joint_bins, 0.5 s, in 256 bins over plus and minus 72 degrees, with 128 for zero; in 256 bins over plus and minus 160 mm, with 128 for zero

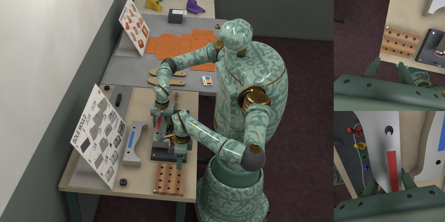R joints 73 18 -77 104 109 -124 40, 428 -34 62, 0 0 -100, 99 -11 0, 55. L joints 102 74 -89 125 128 -112 75, 400 332 171, 0 0 -100, -20 -98 0, 50. Torso joints 286. Base. Camera 632 1392 1262, -13 -78 -61, -99 13 4

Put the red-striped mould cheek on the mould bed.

123 128 128 126 121 131 124 104 128 128 128 128 128 128 128 117 128 128 128 128
